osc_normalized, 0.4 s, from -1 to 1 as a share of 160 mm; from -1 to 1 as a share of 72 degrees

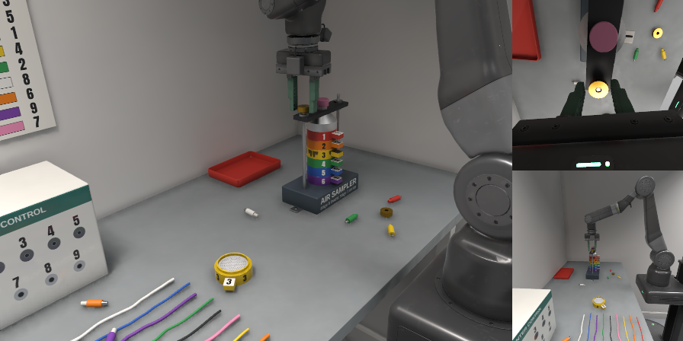R 527 -127 1051, 0 1 -100, -99 -17 0, 38. Base. Camera -73 635 1323, 65 -65 -40, -72 -69 -5

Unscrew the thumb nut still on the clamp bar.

[-0.002, -0.002, 0.001, 0.000, 0.003, -0.665, 0.31, 0.000, 0.000, 0.000]
